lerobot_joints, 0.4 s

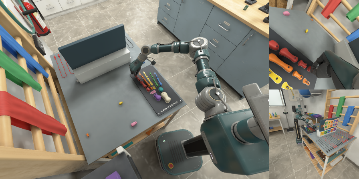R joints 93 109 -111 84 127 -50 -67, 328 -583 835, 2 0 -100, 91 40 2, 0, tips 14 42 125, 17 51 126, 6 44 70, -10 40 62, -21 39 56. Torso joints 639. Base. Camera 427 19 1692, -7 -48 -88, -98 18 -2
{"j1.pos": 93.4, "j2.pos": 109.0, "j3.pos": -111.2, "j4.pos": 84.4, "j5.pos": 127.0, "j6.pos": -50.2, "j7.pos": -67.0, "grip.pos": 0, "thumb_x.pos": 14.5, "thumb_y.pos": 41.8, "thumb_z.pos": 124.8, "index_x.pos": 16.7, "index_y.pos": 51.5, "index_z.pos": 125.6, "middle_x.pos": 6.2, "middle_y.pos": 44.0, "middle_z.pos": 69.7, "ring_x.pos": -9.7, "ring_y.pos": 40.2, "ring_z.pos": 61.8, "little_x.pos": -21.3, "little_y.pos": 39.3, "little_z.pos": 56.1, "t1.pos": 638.9, "forward.pos": 0.0, "left.pos": 0.0, "turn_left.pos": 0.0}

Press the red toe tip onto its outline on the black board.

{"j1.pos": 93.6, "j2.pos": 108.3, "j3.pos": -113.1, "j4.pos": 83.4, "j5.pos": 127.9, "j6.pos": -49.7, "j7.pos": -68.1, "grip.pos": 0, "thumb_x.pos": 16.4, "thumb_y.pos": 55.1, "thumb_z.pos": 120.2, "index_x.pos": 18.6, "index_y.pos": 41.2, "index_z.pos": 120.9, "middle_x.pos": 6.2, "middle_y.pos": 44.0, "middle_z.pos": 66.6, "ring_x.pos": -9.7, "ring_y.pos": 41.6, "ring_z.pos": 59.0, "little_x.pos": -21.5, "little_y.pos": 40.2, "little_z.pos": 53.7, "t1.pos": 637.4, "forward.pos": 0.0, "left.pos": 0.1, "turn_left.pos": 0.0}
